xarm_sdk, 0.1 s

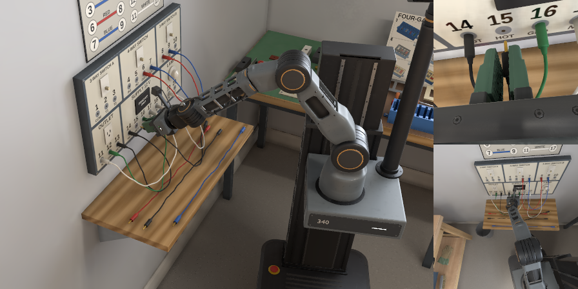R 12 -636 177, -27 -80 -54, -96 29 5, 11. Base. Camera 1388 -236 1213, -78 -10 -62, -15 99 3
arm.set_servo_cartesian([11.5, -635.5, 176.5, 174.9, -56.9, -102.4])
arm.set_gripper_position(100)
base.move(0.0, 0.0, 0.0)

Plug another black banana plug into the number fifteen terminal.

arm.set_servo_cartesian([10.9, -639.5, 176.4, 174.9, -56.8, -101.9])
arm.set_gripper_position(2)
